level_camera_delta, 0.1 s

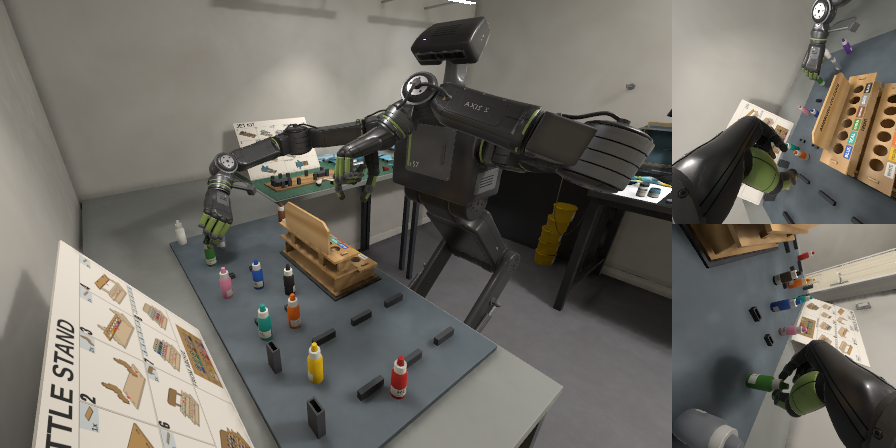R -344 401 754, -47 82 -34, 59 0 -81, 7, tips 15 30 124, 16 60 125, 6 44 73, -10 40 65, -22 39 59. L 32 218 610, -11 98 -18, 99 11 1, 17, tips 15 -25 125, 15 -70 126, 6 -44 74, -10 -40 66, -22 -39 60. Base. Camera 1283, -1 42 91, 100 1 0

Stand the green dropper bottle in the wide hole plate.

R500500500500500500493t502512497i502491498m500500497r500500498l501501497 L500500500500500500496t500498499i500505499m500500499r500500499l501500499 B500500500
